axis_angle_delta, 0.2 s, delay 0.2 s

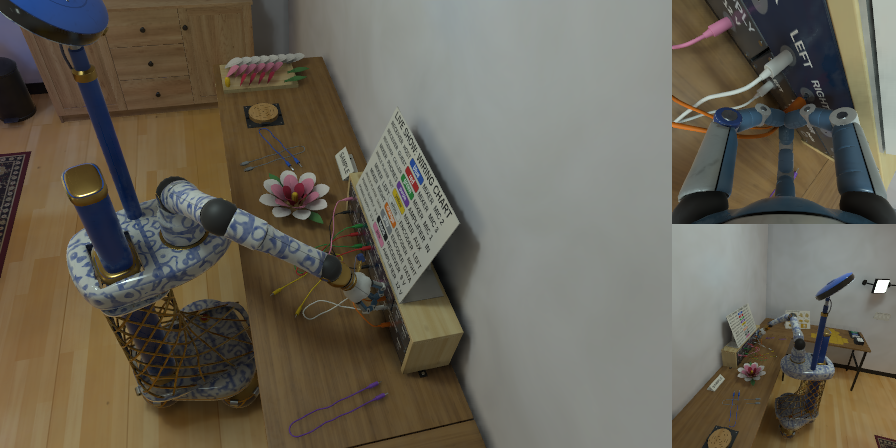R 478 -510 127, 59 -19 -78, 11 -94 32, 1, tips 0 -6 134, 6 5 131, -8 8 134. Base. Camera -140 -1165 1430, 38 56 -74, 86 -51 5

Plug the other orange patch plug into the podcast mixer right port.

position: 1.1 -0.4 0.0; rotation: -0.75 -0.66 -0.12 0.2; gripper: 0.0; thumb: 0.0 1.3 -1.0; index: -1.0 -0.7 -0.9; middle: 1.4 -1.1 -1.3
base: 0.0 0.0 0.0
